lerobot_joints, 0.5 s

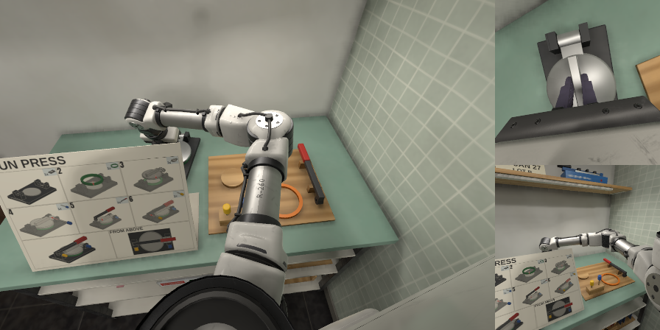R joints 37 92 -97 90 68 -78 -98, 879 31 58, 38 -18 -91, -43 -90 0, 16. Torso joints 618. Base. Camera 243 -27 607, 62 -23 -75, -35 -94 0
{"j1.pos": 37.2, "j2.pos": 92.0, "j3.pos": -97.4, "j4.pos": 89.6, "j5.pos": 67.5, "j6.pos": -77.9, "j7.pos": -98.3, "grip.pos": 14, "t1.pos": 618.1, "forward.pos": 0.0, "left.pos": 0.0, "turn_left.pos": 0.0}

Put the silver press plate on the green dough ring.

{"j1.pos": 37.5, "j2.pos": 91.9, "j3.pos": -97.3, "j4.pos": 89.8, "j5.pos": 67.5, "j6.pos": -77.7, "j7.pos": -98.3, "grip.pos": 27, "t1.pos": 618.1, "forward.pos": -0.1, "left.pos": 0.0, "turn_left.pos": 0.0}
